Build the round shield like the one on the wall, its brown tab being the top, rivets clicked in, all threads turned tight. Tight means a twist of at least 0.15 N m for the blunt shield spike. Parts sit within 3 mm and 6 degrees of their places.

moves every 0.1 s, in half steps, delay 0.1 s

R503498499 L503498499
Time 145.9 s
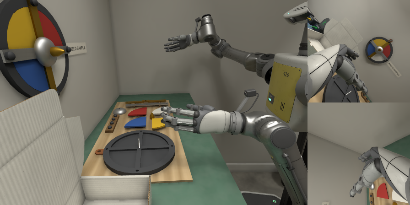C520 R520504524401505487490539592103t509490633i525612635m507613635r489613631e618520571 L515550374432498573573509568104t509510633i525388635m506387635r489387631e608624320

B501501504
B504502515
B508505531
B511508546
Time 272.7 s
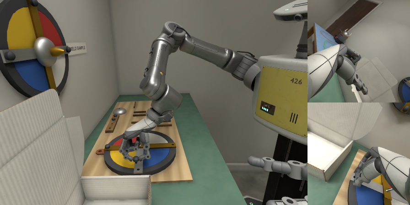C520 R479595370496597476400496501007t517534622i518567623m507547573r489545564e518497453 L536550300406498533533509594104t509510633i525388635m506387635r489387631e643624296

hold
hold
hold
hold
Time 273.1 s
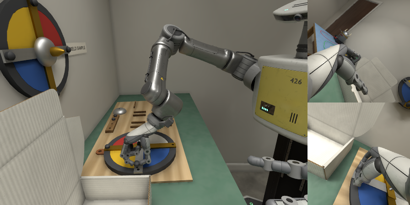C520 R479598370496597476400496501007t517534622i518567623m507547573r489545564e517500452 L536550300406498534533509594104t509510633i525388635m506387635r489387631e643624296

hold
R499498504
hold
R501498504
hold
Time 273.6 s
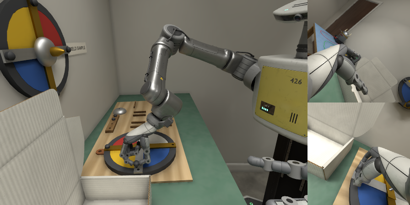C520 R479598370496597476400496501007t517534622i518567623m507547573r489545564e517500452 L536550300406498534533509594104t509510633i525388635m506387635r489387631e643624296

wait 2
R501504503
R504510501501498498500
R504512501
R503508503
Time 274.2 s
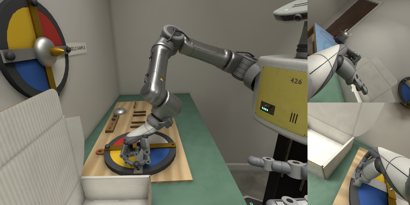C520 R479599370497597476400497501007t517534622i518567623m507547573r489545564e517501452 L536550300406498534533509594104t509510633i525388635m506387635r489387631e643624296

R501506503
R501504503
R501504503
hold
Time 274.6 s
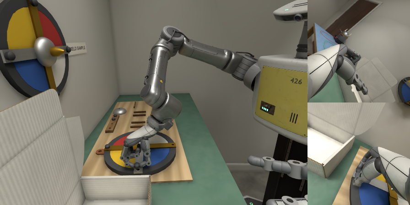C520 R479600370497597476400497500007t517534622i518567623m507547573r489545564e517502452 L536550300406498534533509594104t509510633i525388635m506387635r489387631e643624296

hold
Rt500503499i500498500
Rt500503499
R501496503t500503499i501497499m500500499
R503490503t500503500r500500499
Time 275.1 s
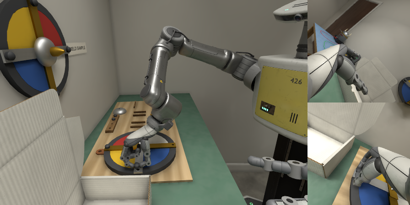C520 R479601370497597476400497500006t517534621i518567624m507547573r489545564e517502452 L536550300406498534533509594104t509510633i525388635m506387635r489387631e643624296

Rt500503500
R506494502t500502500i500498500
Rt500502499m500500501r500500501
Rt500502499
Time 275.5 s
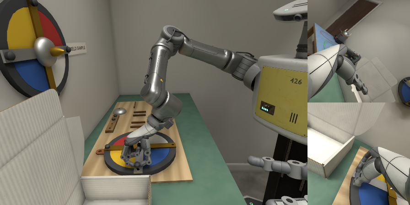C520 R479600370497597476400497501007t517534622i519567624m507547572r489545564e517501452 L536550300406498534533509594104t509510633i525388635m506387635r489387631e643624296

Rt500503499i500497499
hold
hold
R501502503
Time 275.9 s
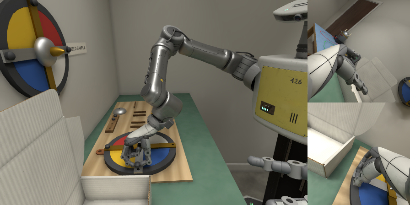C520 R479600370497597476400497501007t517534622i518567624m507547573r489545565e517501452 L536550300406498534533509594104t509510633i525388635m506387635r489387631e643624296

R501504503
R501506503
R501506503
hold
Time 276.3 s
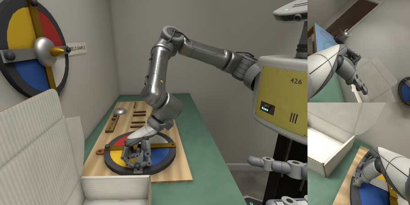C520 R479601370497597476400497500007t517534621i518567624m507547573r489545565e517502452 L536550300406498534533509594104t509510633i525388635m506387635r489387631e643624296

hold
hold
hold
R501500503
R501502503
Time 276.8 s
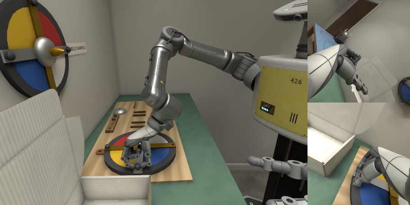C520 R479601370497597476400497501007t517534621i518567624m507547573r489545565e516502452 L536550300406498534533509594104t509510633i525388635m506387635r489387631e643624296

R501504503
R501506503
R501506503
hold
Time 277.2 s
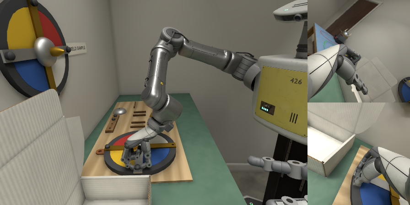C520 R479602370497597476400497501007t517534621i518567624m507547573r489545565e516503451 L536550300406498534533509594104t509510633i525388635m506387635r489387631e643624296

hold
hold
Rt500501500i501498499
Rt500499500i500499500
Ri500501500
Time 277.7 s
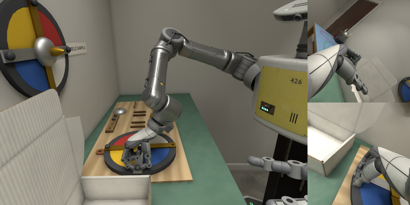C520 R479603370497597476400497501007t517534622i518567624m507547573r489545565e516503451 L536550300406498534533509594104t509510633i525388635m506387635r489387631e643624296

hold
Rt500499500i500502500
hold
Rt499495500i499505500
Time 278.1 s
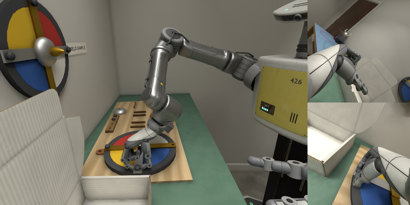C520 R479603370497597476400497501009t517532622i518569624m507547573r489545565e516503451 L536550300406498534533509594104t509510633i525388635m506387635r489387631e643624296

Ri499506499m500500503r500499503
Ri499504499m500500505r500499505
Rm500500505r500499505
R501484504m500500504
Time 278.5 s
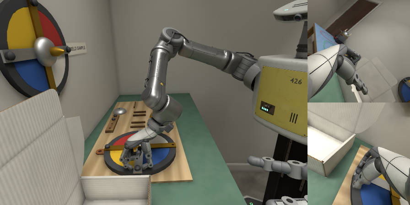C520 R479603370497597476400497501016t516528622i517574624m507547576r489544567e516503451 L536550300406498534533509594104t509510633i525388635m506387635r489387631e643624296

R500460506r500500502
R500438513498504506500e514460514
R498428523497512516500
R493426538496518524500
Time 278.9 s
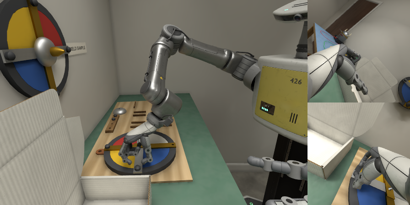C520 R479596371496597476400496502017t516528622i517574623m507547580r489543571e518498453 L536550300406498534533509594104t509510633i525388635m506387635r489387631e643624296

R487426555496520528500
R481440574496522530500
R475464591498524529500
R469484601499524527500
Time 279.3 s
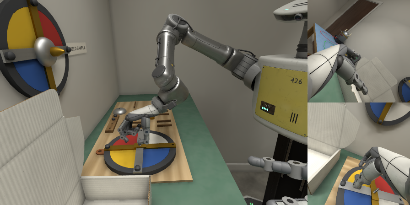C520 R475582381474593475404478515017t516527622i517574623m507547580r489544571e522489459 L536550300406498534533509594104t509510633i525388635m506387635r489387631e644624296

R467496605499524527500e501504534
R467502607501524522500e500506536
R464502608502522513500e503506546
R462500609502522505500
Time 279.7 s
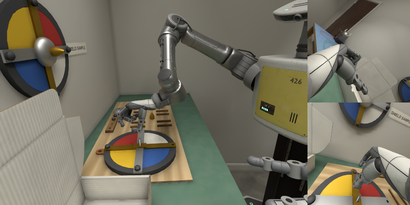C520 R468579402455587480413461531017t516527622i517574623m507547580r489544571e523488468 L536550300406498534533509594104t509510633i525388635m506387635r489387631e643624296

R462500608502522501500
R463498606502520501500
R463500606503520499500
R463498606503520499500e513504553
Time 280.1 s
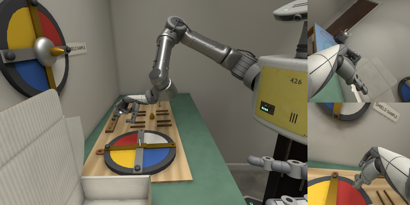C520 R459580424450586488419459543017t516527622i517574623m507547580r489544571e525489481 L536550300406498534533509594104t509510633i525388635m506387635r489387631e643624296

R463498606501520496500e514504550
R463498606500520494500e517508555
R462498608498520489500e520524571
R460496609493518483500e524528576
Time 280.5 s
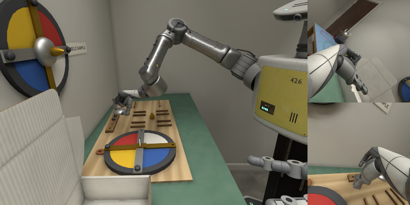C520 R451580446452588495425461553017t516527622i517574623m507547580r489544571e529490493 L536550300406498534533509594104t509510633i525388635m506387635r489387631e644624296

R460496609488516479500e527522569
R462500603486514474500e522518552
R465506594484514473500e514520539
R471518577483514475500
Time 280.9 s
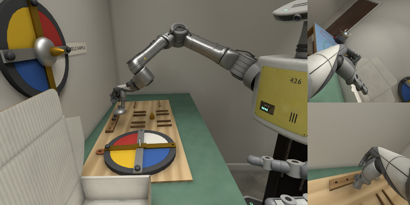C520 R443580468465594494427477564017t516527622i517574623m507547580r489544571e534495507 L536550300406498534533509594104t509510633i525388635m506387635r489387631e643624296

R477532560485510478500
R487530538488506485500
R497516516
hold
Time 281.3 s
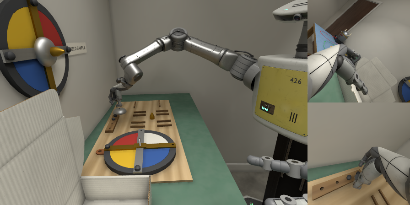C520 R439586481480597486430496571017t516527622i517574623m507547580r489544571e534501511 L536550300406498534533509594104t509510633i525388635m506387635r489387631e643624296

R503496497500500500500
R503496499
hold
hold
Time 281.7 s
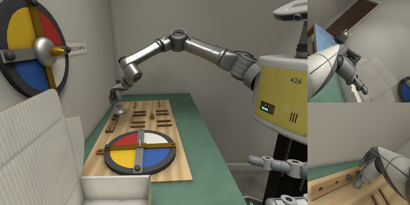C520 R439586481480597485430497571017t516527622i517574623m507547580r489544571e534501512 L536550300406498534533509594104t509510633i525388635m506387635r489387631e643624296

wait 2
R505496498
hold
R503498497
hold
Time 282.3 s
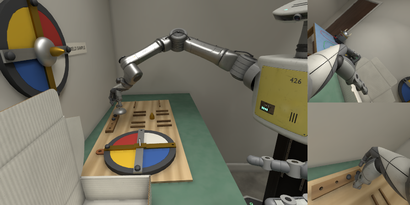C520 R439586481480597485430497571017t516527622i517574623m507547580r489544571e534501512 L536550300406498534533509594104t509510633i525388635m506387635r489387631e643624296

hold
R496516494
R491536488
R486552485
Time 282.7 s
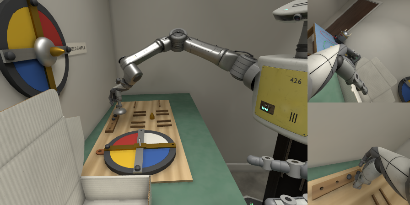C520 R438587480480597485430497571017t516527622i517574623m507547580r489544571e533501511 L536550300406498534533509594104t509510633i525388635m506387635r489387631e643624296

R486554486
R491552490
R496546494
R501538498
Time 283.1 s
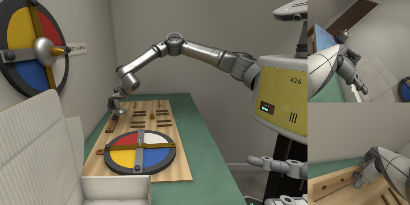C520 R435599478481597485430497571017t516527622i517574623m507547580r489544571e528507506 L536550300406498534533509594104t509510633i525388635m506387635r489387631e643624296

R502528501502500501500
R502516501
hold
hold
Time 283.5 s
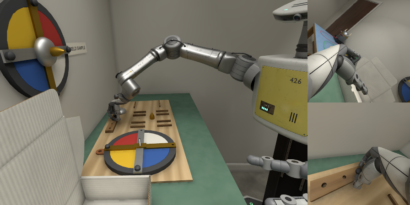C520 R435605477480597486430496571017t516527621i517574623m507547580r489544571e526510504 L536550300406498534533509594104t509510633i525388635m506387635r489387631e643624296

Rt500500501i500499500
Rt501504501i501495500
Rt501507501i501492500
Rt501510500i501490500
Rt500501500i500499500
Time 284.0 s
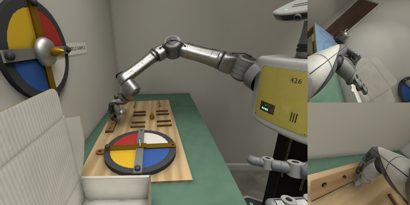C520 R435605477480597486430496571012t516530622i518570624m507547580r489544571e526510504 L536550300406498534533509594104t509510633i525388635m506387635r489387631e643624296

Rt500503499i500497498m500500498r500500498
Rt500503499m500500496r500500497
Ri501496499r500500497
Rm500500497r500500497
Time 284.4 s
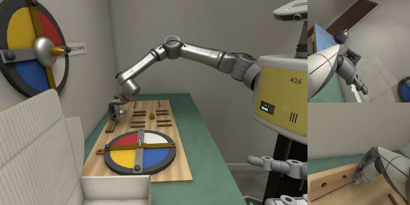C520 R435606477480597486430496571007t517533622i518567623m507547578r489544569e526510504 L536550300406498534533509594104t509510633i525388635m506387635r489387631e643624296

Rm500500497r500500497
Rm500500497r500500497
Rm500500497r500501498
R503490499
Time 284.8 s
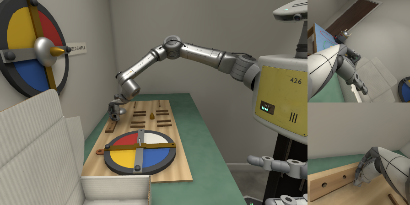C520 R435605477480597486430496571007t517533622i519567623m507547574r489544566e526510504 L536550300406498534533509594104t509510633i525388635m506387635r489387631e643624296

R503480499e500490494
R503474499
R503472499
R502464501t500504499m500501500r500501499
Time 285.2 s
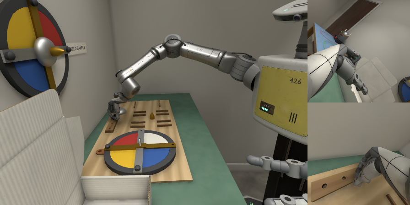C520 R435603477480597486430496571007t517533622i519567623m507547572r489545565e526508504 L536550300406498534533509594104t509510633i525388635m506387635r489387631e643624296

R505458498
R521456482
R540460463
R562474445
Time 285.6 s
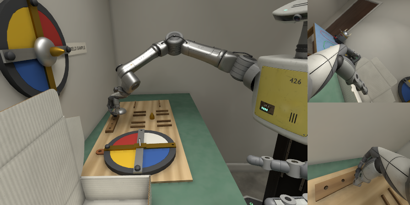C520 R436595476480597486430496571007t517534622i519567623m507548572r489545564e529504506 L536550300406498534533509594104t509510633i525388635m506387635r489387631e643624296

R574488433
R579498426e499474478
R580500424e493476470
R581500425e492478468
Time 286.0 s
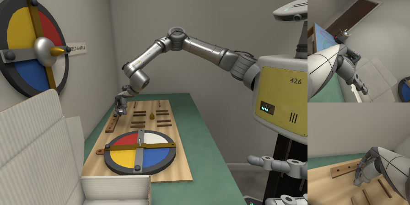C520 R450592463480597486430496571007t517534622i519567623m507548572r489545564e531499505 L536550300406498534533509594104t509510633i525388635m506387635r489387631e643624296

R581500427e490482467
R581498427e487484459
R581500427e484486454
R581500427e482486447
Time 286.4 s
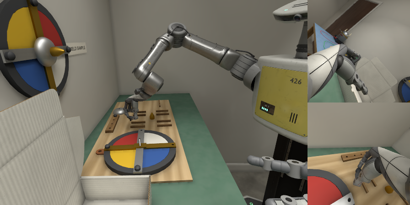C520 R466592448480597486430496571007t517534622i519567623m507548572r489545564e529494498 L536550300406498534533509594104t509510633i525388635m506387635r489387631e643624296

R581500427
R581500427
R581500427
R581500427
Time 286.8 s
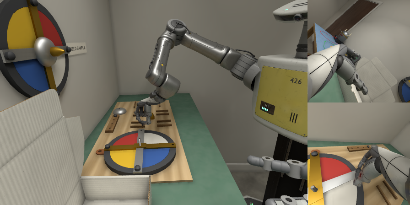C520 R482592433480597486430496571007t517534622i519567623m507548572r489545564e526491487 L536550300406498533533509594104t509510633i525388635m506387635r489387631e643624296

R581500427e484492418
R580500428e486492413
R578500428e489496411
R575502431e491502412
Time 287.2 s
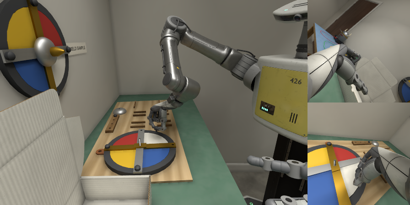C520 R499592418480597486430496571007t517534622i519567623m507548572r489545564e523489471 L536550300406498533533509594104t509510633i525388635m506387635r489387631e643624296

R568508439498500499500e493508417
R549522458
R529536478
R511528493
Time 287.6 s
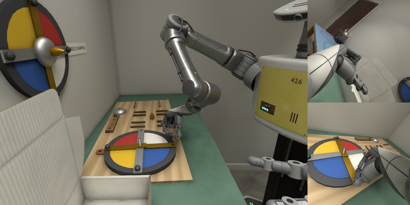C520 R512594405480597486430496572007t517534622i519567623m507548572r489545564e521491454 L536550300406498533533509594104t509510633i525388635m506387635r489387631e643624296

hold
R501500504
hold
hold
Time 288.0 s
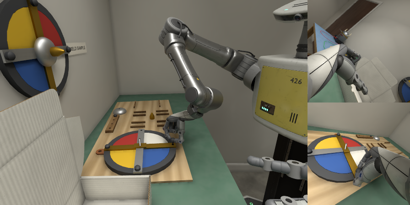C520 R513598404480597485430496571007t517534622i519567623m507548572r489545564e520494451 L536550300406498534533509594104t509510633i525388635m506387635r489387631e643624296

hold
hold
R501500504
hold
R501500504
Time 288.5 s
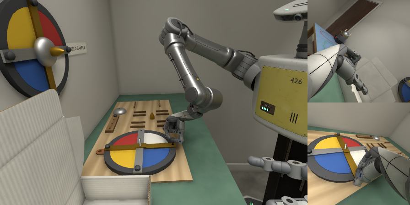C520 R513598405480597485430497571007t517534622i519567623m507548572r489545564e520494451 L536550300406498534533509594104t509510633i525388635m506387635r489387631e643624296

hold
hold
R501504503
R502510505
R502510505
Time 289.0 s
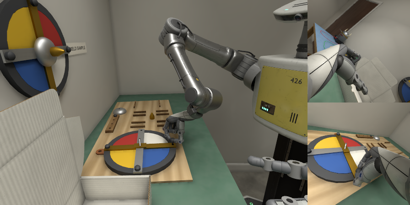C520 R513599405480597485430497571007t517534622i519567623m507548572r489545564e520494451 L536550300406498534533509594104t509510633i525388635m506387635r489387631e643624296

R501508504
R501506503
R501504503
R501502503
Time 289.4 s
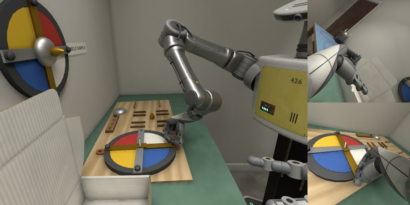C520 R513601405480597485430497571007t517534622i519567623m507548572r489545564e519496451 L536550300406498534533509594104t509510633i525388635m506387635r489387631e643624296

hold
hold
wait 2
R502500501
R502502501
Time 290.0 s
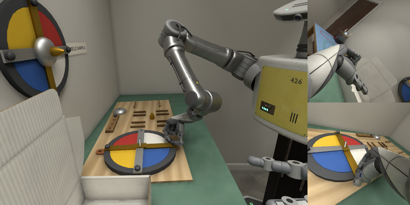C520 R513601405480597485430497571007t517534622i519567623m507548572r489545564e519496450 L536550300406498534533509594104t509510633i525388635m506387635r489387631e643624296

R501504503
R501506503
R501506503
hold
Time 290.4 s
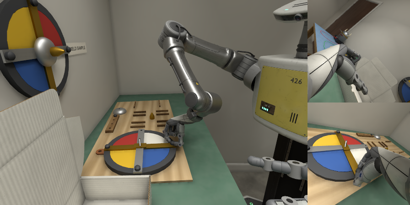C520 R513602405480597485430497571007t517534622i519567623m507548572r489545564e519497450 L536550300406498534533509594104t509510633i525388635m506387635r489387631e643624296

hold
R501500503
hold
Rt501502500
Rt500501500i500499500
Rt500499500i500501500
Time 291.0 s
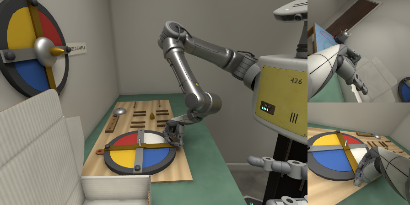C520 R513603405480597485430497571007t517533622i519567623m507548572r489545564e518497450 L536550300406498534533509594104t509510633i525388635m506387635r489387631e643624296

hold
Rt500499500i500501500
Rt500499500i500501500
Rt500497500i500503500
Rt499495500i499506500m500500502r500499502
Rm500499505r500499505
Rm500499506r500499505
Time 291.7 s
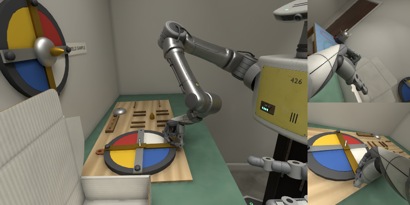C520 R513603405480597485430497571013t516530622i518571624m507548572r489545564e518497450 L536550300406498534533509594104t509510633i525388635m506387635r489387631e643624296

R501494503m500499505r500499505
R501474504m500500503
R498450506m500500502
R492430516498500506500r500500501
